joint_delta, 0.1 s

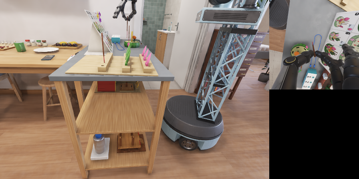R joints -11 29 1 109 4 38 -32, 687 151 1089, 6 6 -100, 75 65 9, 0, tips 0 -12 175, 30 98 175, 0 11 177, -30 98 175. Torso joints 625. Base. Camera 262 1193 1072, 27 -83 -48, -94 -33 5

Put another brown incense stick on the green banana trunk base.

R558505502501502498444499t500510496i500500500m500484493r500500500 B500500500
